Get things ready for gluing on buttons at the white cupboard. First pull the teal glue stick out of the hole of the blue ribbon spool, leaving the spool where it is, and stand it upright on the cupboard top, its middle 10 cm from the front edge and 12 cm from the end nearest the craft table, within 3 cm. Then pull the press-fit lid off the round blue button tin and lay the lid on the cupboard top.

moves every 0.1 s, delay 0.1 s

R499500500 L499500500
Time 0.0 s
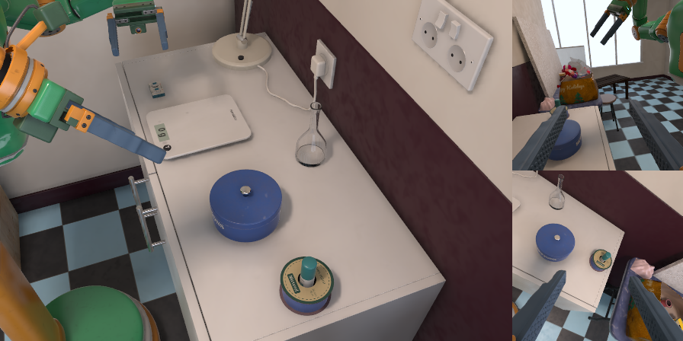C547 R466607357565573518559465427080e422600312 L445628446525507403403499475080e383636490

R499502500 L499502500
R499507500e500507500 L499507500e500507500
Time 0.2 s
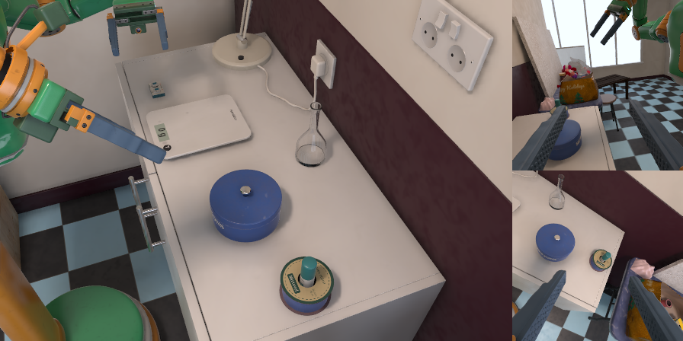C547 R466607357565573518559465427080e422600312 L445628446525507403403499475080e383636490

R498513500e501514500 L498514500e500515500
R498520500e501520500 L499520500e500521500
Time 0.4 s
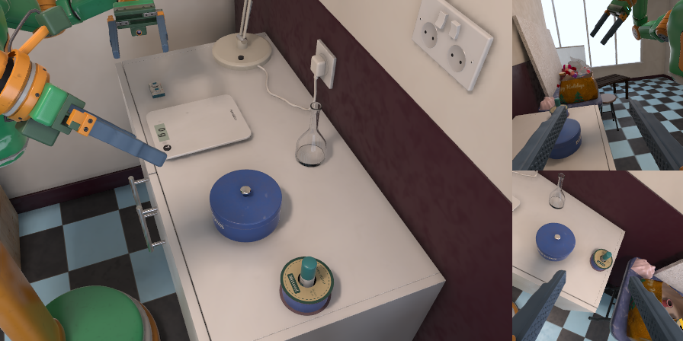C547 R466609357565573518559465427080e422601312 L445630446525507403403499475080e383637490

R499525500e498524499 L499525500e500523499
R499527500e497525499 L499526500e500523499
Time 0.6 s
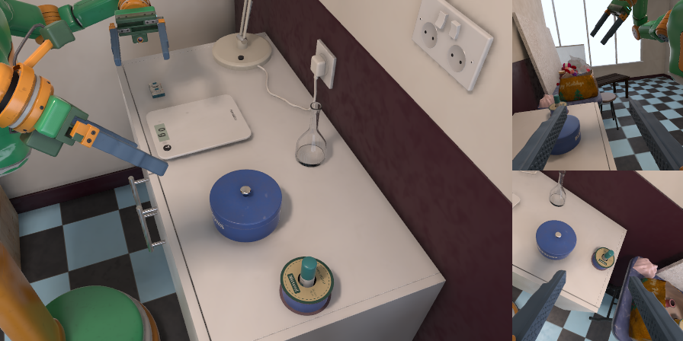C547 R466613357565573518559465427080e422605312 L445635446525507403403499475080e383641490

R499524500e498523499 L499524500e500522500
R499522500e500523500 L499523500e500522500
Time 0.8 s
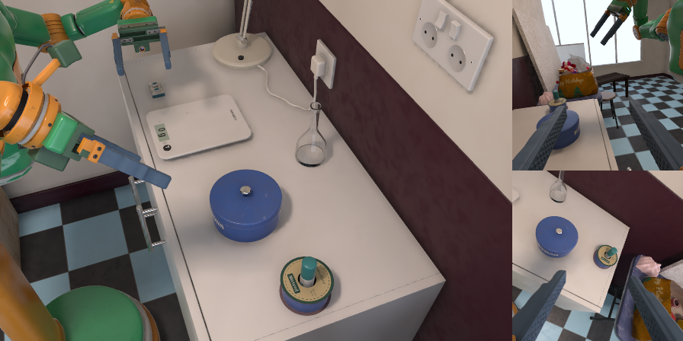C547 R466619357565573518559465427080e421611312 L445641446525507403403499475080e383646490

R499522500e501522500 L499522500e500522500
R499521500e501522500 L499521500e500522500
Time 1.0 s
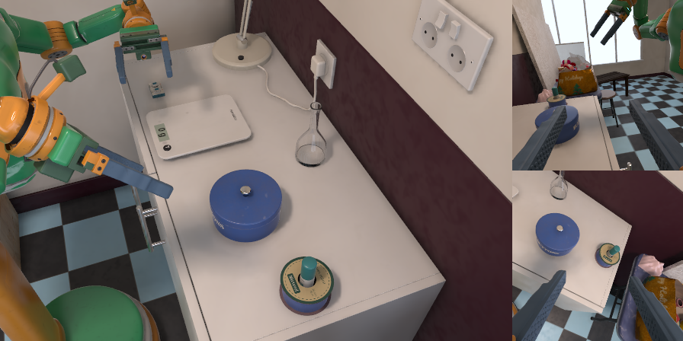C547 R466624357565573518559465427080e421615312 L445645446525507403403499475080e383651490

R499522500e500522500 L499522500e500522500
R498521500e501521500 L498521500e500522500
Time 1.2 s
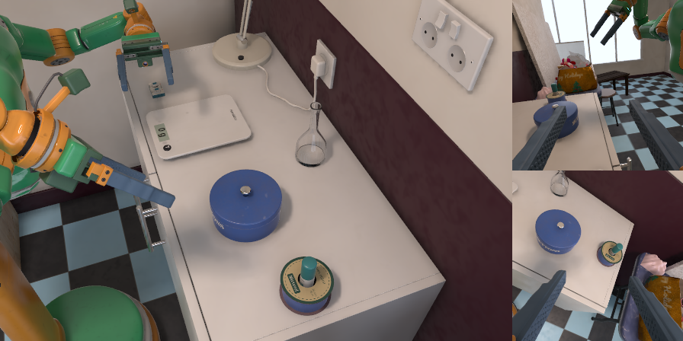C547 R466628357565573518559465427080e421620312 L445650446525507403403499475080e383656490

R498521500e500521500 L498522500e500522500
R499521500e501521500 L499521500e501522500
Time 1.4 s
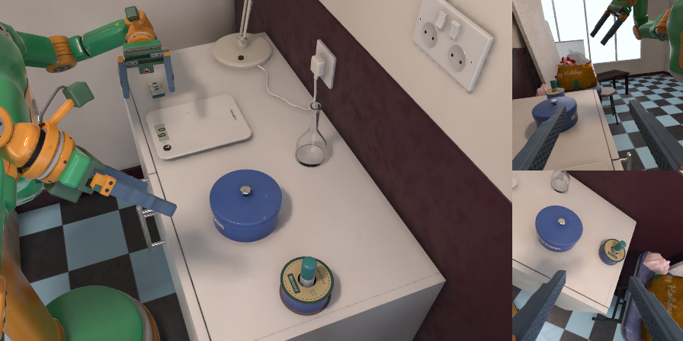C547 R466633357565573518559465427080e421625312 L445654446525507403403499475080e383660490

R499521500e502521501 L499521500e501522500
R499517500e504519501 L499517500e501521501
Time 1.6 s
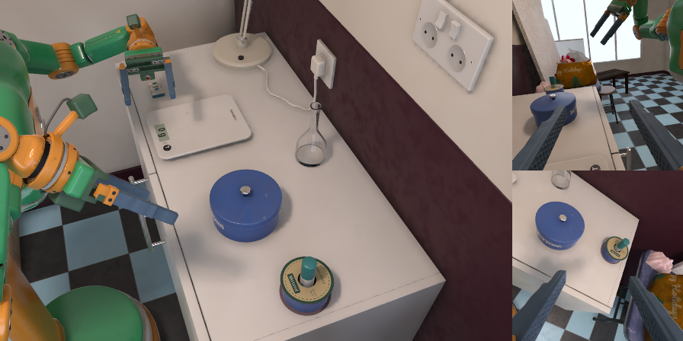C547 R466638357565573518559465427080e421629312 L445659446525507403403499475080e383665490

R499511500e504514502 L499512500e501516501
R499505500
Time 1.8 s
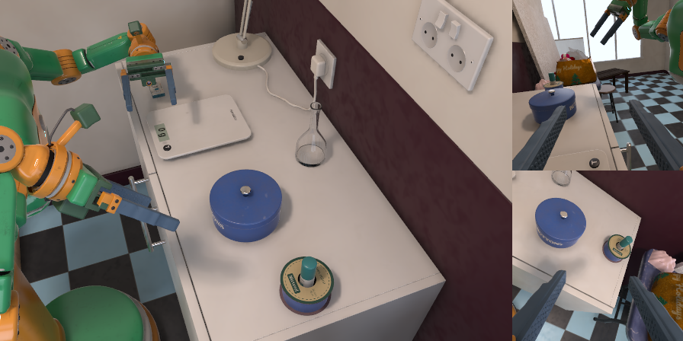C547 R466641357565573518559465427080e421633312 L445662446525507403403499475080e383669490

hold
hold
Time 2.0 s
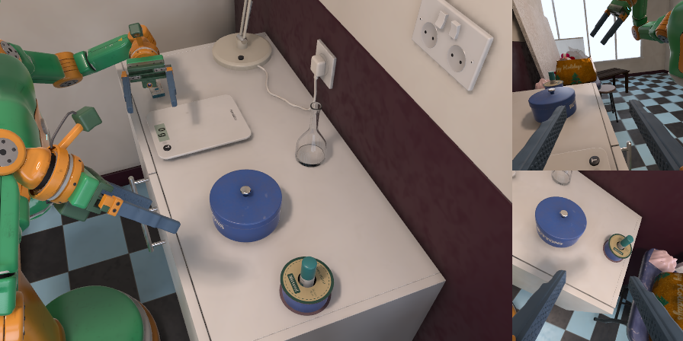C547 R466641357565574518559465427080e422635312 L445663446525507403403499475080e383671490

hold
hold
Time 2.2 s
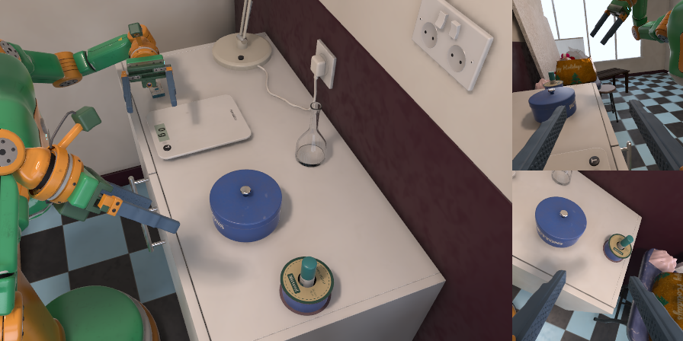C547 R466641357565573518559465427080e422635312 L445663446525507403403499475080e383671490

R507503500502502500500
R516505500504505500494
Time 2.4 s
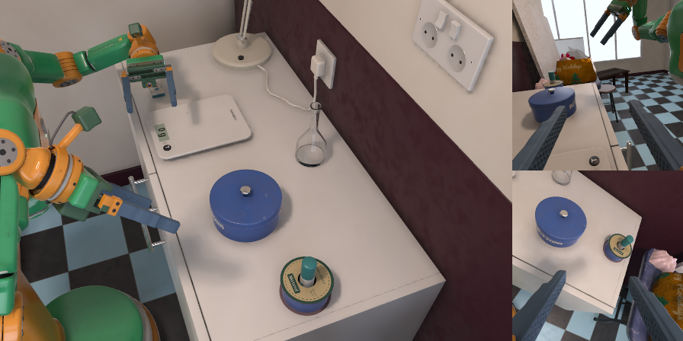C547 R467642357565573518559465427080e422635312 L445663446525507403403499475080e383671490

R527509499507509500500
R536513499509511499491e502506501 Le501500500
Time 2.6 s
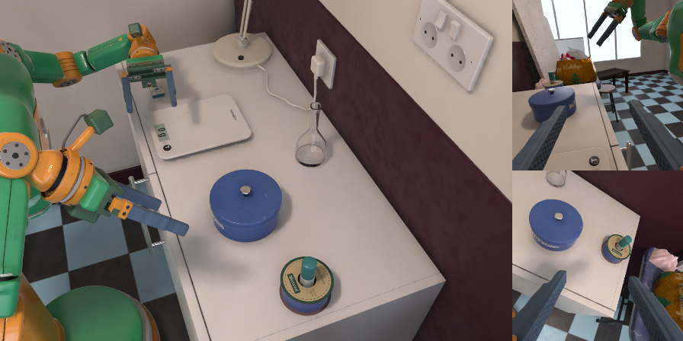C547 R471643357566573518556468424074e422635312 L445663446525507403403499475080e383671490

R542516498511513499500e503506501
R544517497512514499495e504503502
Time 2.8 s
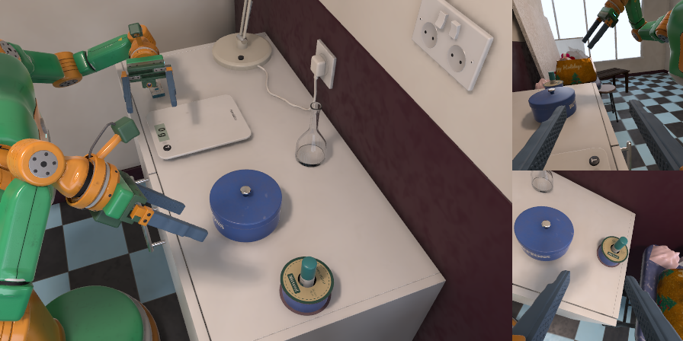C547 R479646357567572517549473417070e422636312 L445663446525507403403499475080e383671490

R545520497511514499500e507502503 Le501501499
R546522497510514499496
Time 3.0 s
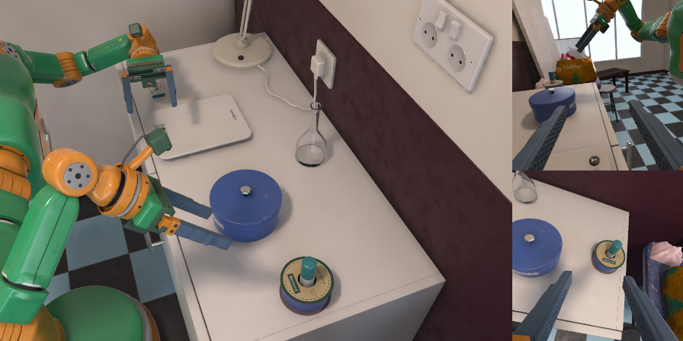C547 R489651356568571516541481411065e423637313 L445663446525507403403499475080e383671490

R546523498510513498500
R545525497509512498497
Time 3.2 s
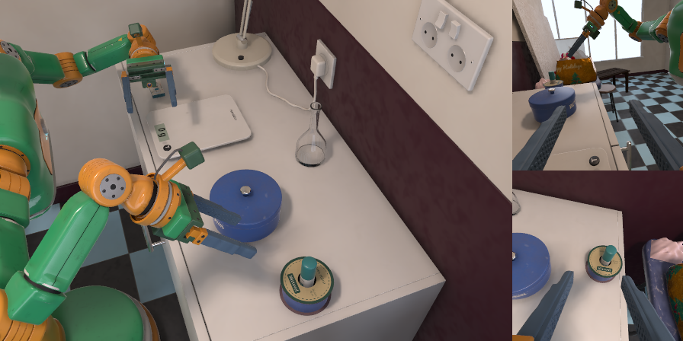C547 R499656356570570514532487406061e425636314 L445663446525508403403499475080e383672490

R542525497508511498500
R538524497507510499500
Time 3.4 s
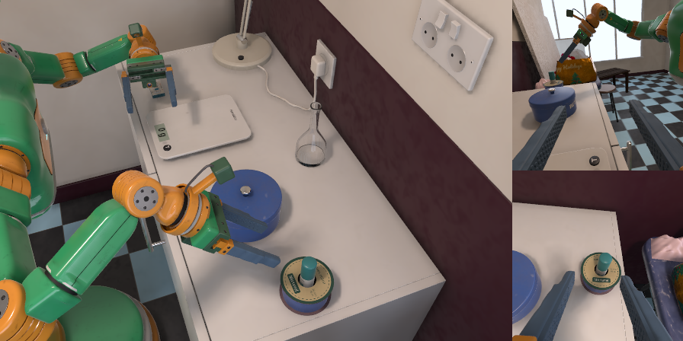C547 R508661355571569513525493403058e428635315 L445663446525508403403499475080e383672490

R528518498506507499500e512490509
R518512499504505498500e508491506
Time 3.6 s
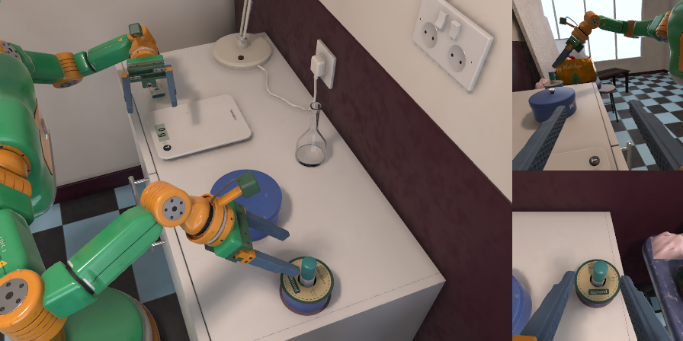C547 R515666355571569512519497402058e432633317 L445663446525507403403499475080e383672490

R508504499502503498500e503493503
R502501500501501499497
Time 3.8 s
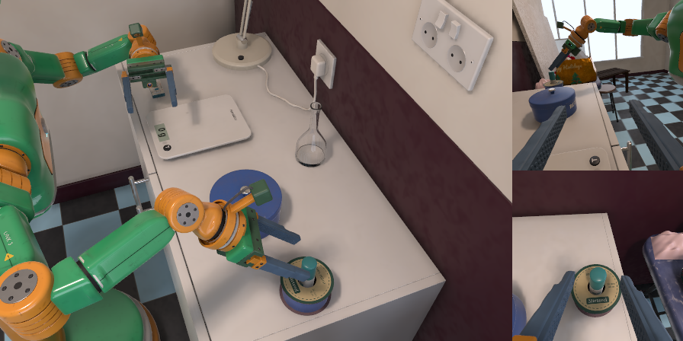C547 R519669355573568512516500401058e433631318 L445663446525507403403499475080e383671490

R499499500500500500497
R499500500500500500500
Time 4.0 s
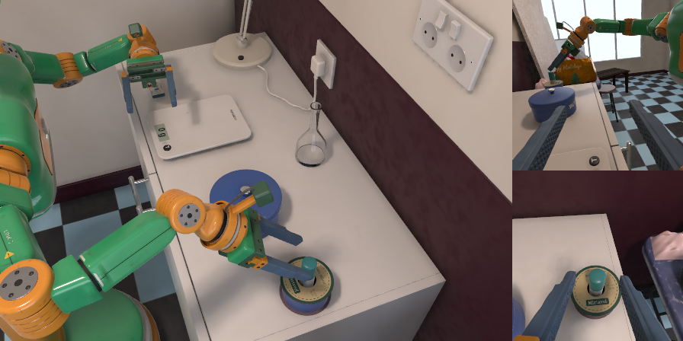C547 R519669355573568512516500401055e434631318 L445663446525507403403499475080e383672490

hold
hold
hold
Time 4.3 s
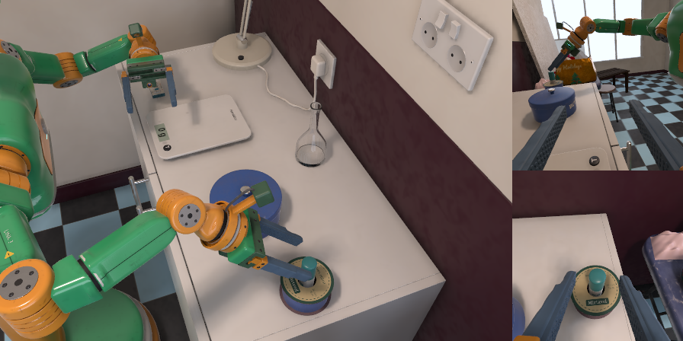C547 R519669355573568512516500401055e434631318 L445663446525507403403499475080e383672490

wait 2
R498499501
hold
R498499500
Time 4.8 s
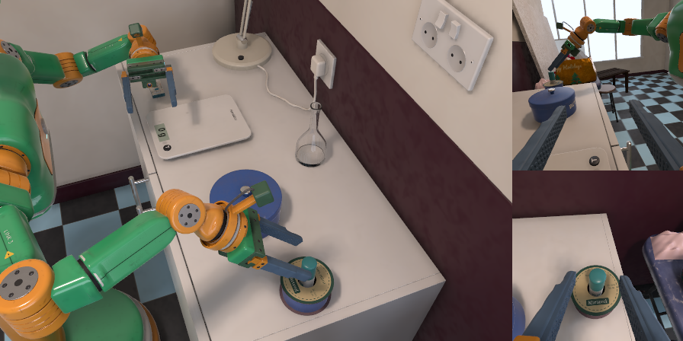C547 R519669355573568512516500401055e434631318 L445663446525507403403499475080e383672490

hold
hold
R502505501500500500497
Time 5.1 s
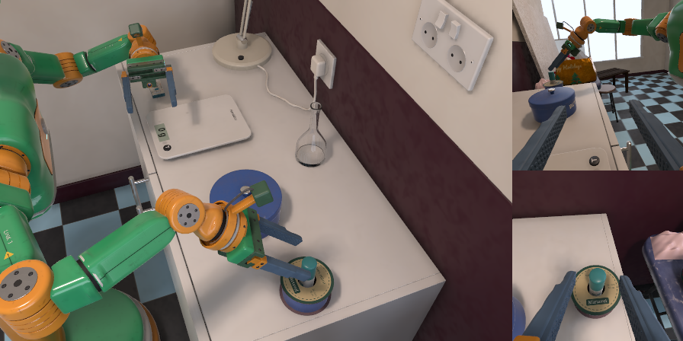C547 R519668355573568512516500401055e434631318 L445663446525507403403499475080e383672490

R506512501500500500492
R510518501
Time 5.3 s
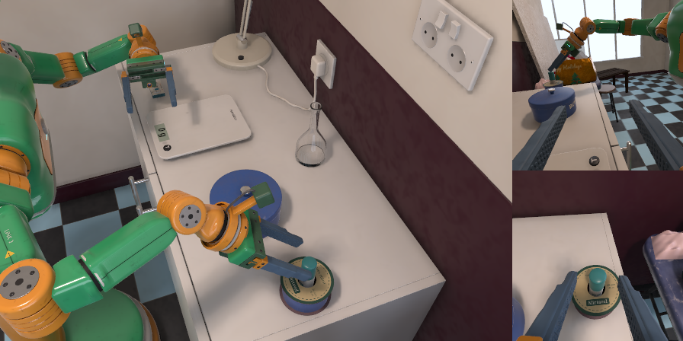C547 R519670355573568512516500401047e434631319 L445663446525507403403499475080e383672490

R511520501500500499497
R509518501
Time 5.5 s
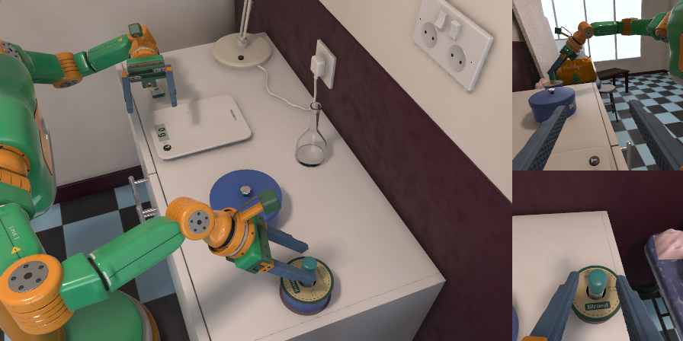C547 R522674356573568512516500401044e435630320 L445663446525507403403499475080e383672490

R506514501500501500492e508494507
R504508500e506493506
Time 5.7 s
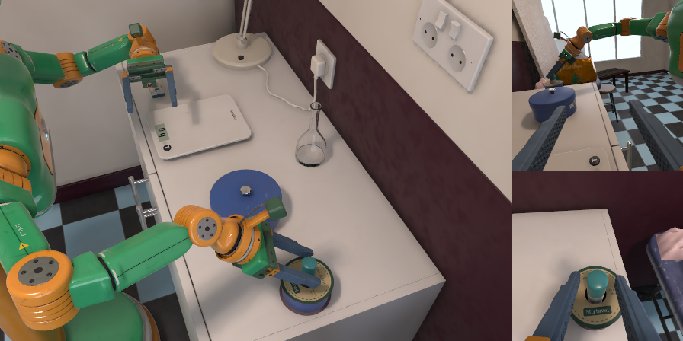C547 R524678356573567512516500401036e437630321 L446663446525507403403499475080e383672490

R502503500e504496504
Re502499502
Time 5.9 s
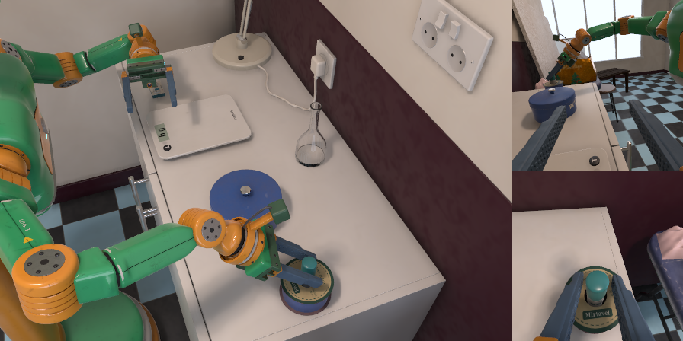C547 R525680356573568511515500401036e438628322 L445663446525507403403499475080e383671490

hold
hold
R499499500500500499485
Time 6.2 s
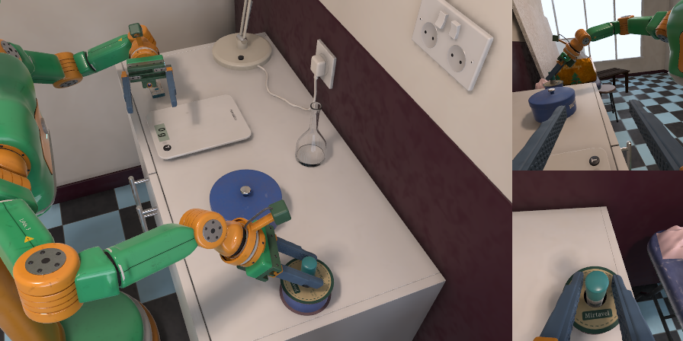C547 R525680356573568511515500401036e439628323 L445663446525507403403499475080e383671490

hold
hold
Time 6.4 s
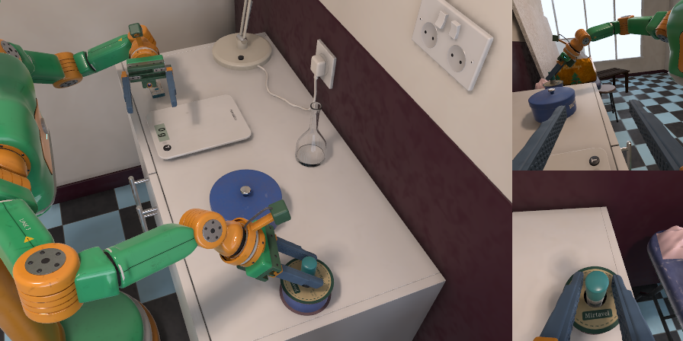C547 R525680356573567511515500401030e439628322 L445663446525507403403499475080e383671490

hold
hold
R499500500500500500496
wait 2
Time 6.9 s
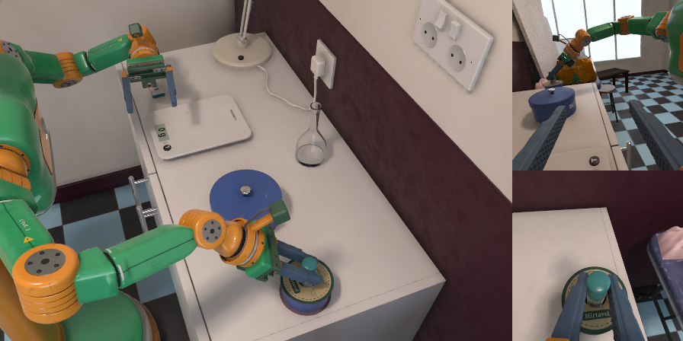C547 R525680356573567512515500401023e438628322 L445663446525507403403499475080e383671490

R498492500
R498484500
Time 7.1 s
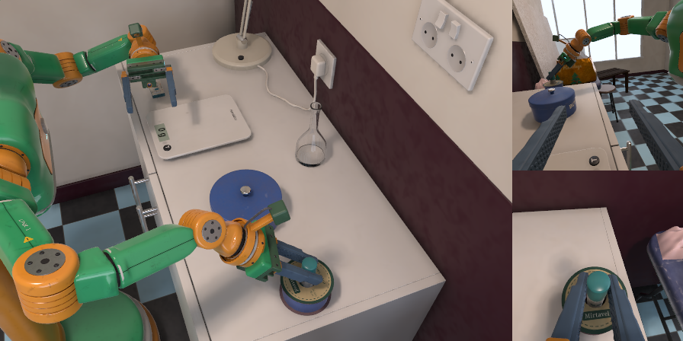C547 R525680356573567511515500401023e439628322 L445663446525507403403499475080e383671490

R498474501
R498469501500500500500
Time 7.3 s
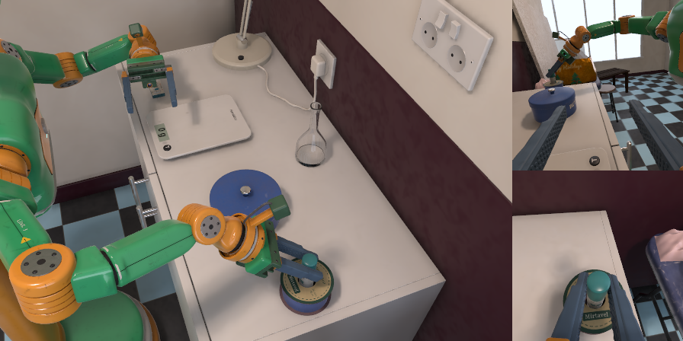C547 R525676356573567511515500401023e438628322 L446663446525507403403499475080e383671490

R498472501
R499480501
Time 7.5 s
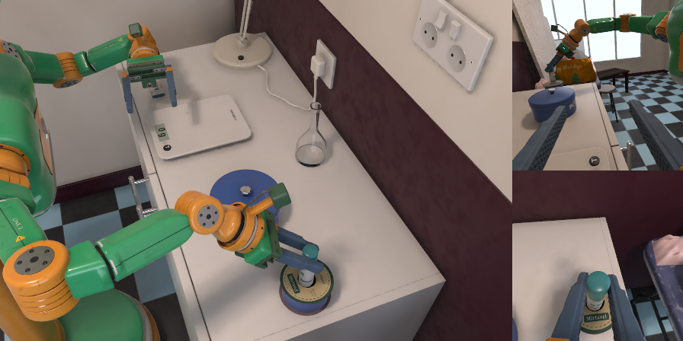C547 R525669356573568511515500401023e437626322 L445663446525507403403499475080e383671490

R499489500
R499496500
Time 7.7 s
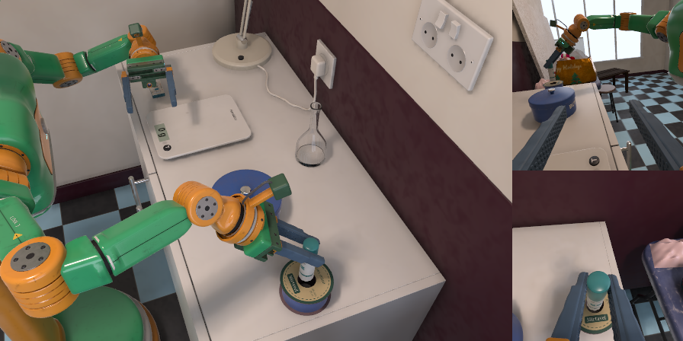C547 R525666356573568511515500401023e437625322 L445663446525507403403499475080e383671490

hold
hold
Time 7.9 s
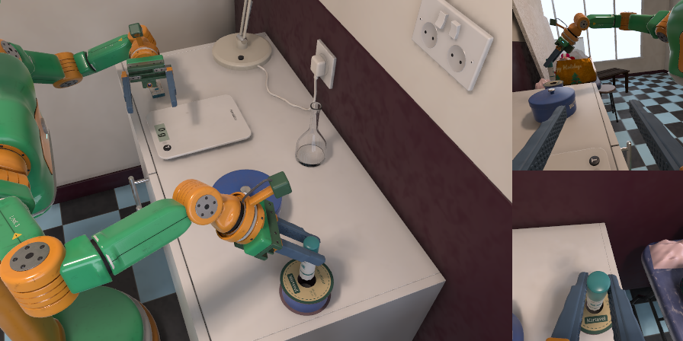C547 R525665356573567511515500401023e437625322 L445663446525507403403499475080e383671490

hold
R490500502
R480500503
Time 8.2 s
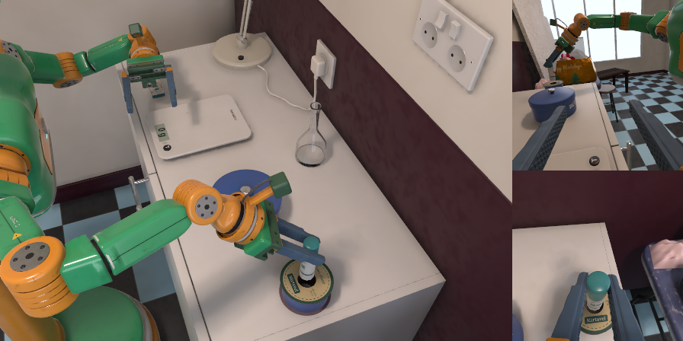C547 R525665356573567511515500401023e437625322 L445663446525507403403499475080e383671490

R466500506
R457502508499499501500
